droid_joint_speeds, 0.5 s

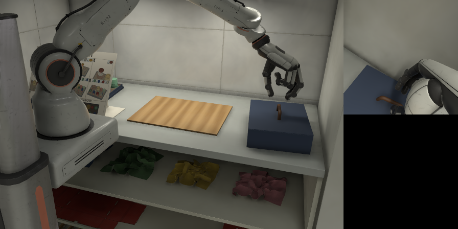R joints 38 45 72 -56 53 62, 611 -546 162, 1 -2 -100, 3 -100 3, 40, tips 22 36 177, 33 97 178, 9 97 178, -14 57 94, -30 56 85. Torso joints 572. Base. Camera -620 -632 580, 84 36 -40, 39 -92 0

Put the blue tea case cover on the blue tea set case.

[0.01, 0.06, -0.05, -0.02, 0.02, 0.03, 0.71, 0.000, 0.000, 0.000, 0.000, 0.000, 0.000, 0.000, 0.000, 0.000, 0.000, 0.000, 0.000, 0.000, 0.000, 0.000, 0.000, 0.000, 0.000, 0.000]
